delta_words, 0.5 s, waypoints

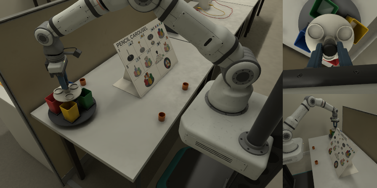R -327 529 671, 1 100 0, 11 0 -99, 28. Base. Camera 703, 0 66 75, 100 1 0

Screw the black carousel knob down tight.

R down 1 ccw 3 open 10 B500500500
